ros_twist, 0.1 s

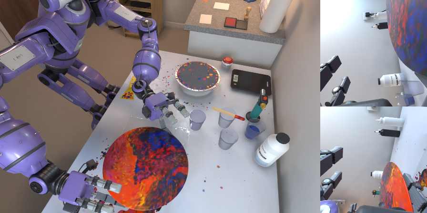R 659 -668 954, 100 4 -3, -4 12 -99, 128. L 750 -392 956, 80 -60 -3, -10 -8 -99, 128. Camera 807 -749 1542, -20 59 -78, 95 31 -1

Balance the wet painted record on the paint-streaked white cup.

right_twist: {linear: {x: -0.001, y: -0.001, z: -0.057}, angular: {x: 0.00, y: 0.00, z: 0.00}}
right_gripper: {position: 0.128}
left_twist: {linear: {x: -0.001, y: -0.001, z: -0.055}, angular: {x: 0.00, y: 0.00, z: 0.00}}
left_gripper: {position: 0.128}
